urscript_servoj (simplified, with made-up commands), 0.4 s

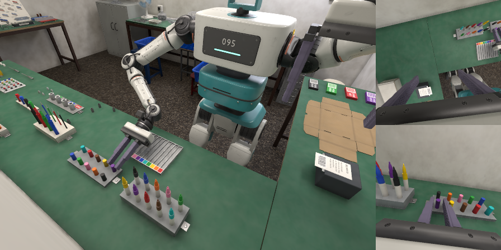R joints 41 49 -85 108 -30 -58 -80, 567 -201 42, 94 5 -34, 6 -100 0, 29. L joints 151 54 -119 98 -54 108 -139, 379 311 414, 0 0 -100, 0 -100 0, 128. Torso joints 341. Base. Camera 769 252 604, -64 -42 -65, -57 82 3
right: servoj([0.7140, 0.8541, -1.4823, 1.8932, -0.5203, -1.0175, -1.3906])
right: rq_move(198)
left: servoj([2.6293, 0.9497, -2.0783, 1.7168, -0.9472, 1.8780, -2.4306])
left: rq_move(0)
set_torso([0.341])
set_base([0.000, 0.000, 0.0000])

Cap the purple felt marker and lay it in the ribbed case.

right: servoj([0.7076, 0.8447, -1.4833, 1.8723, -0.5336, -1.0088, -1.3787])
right: rq_move(255)
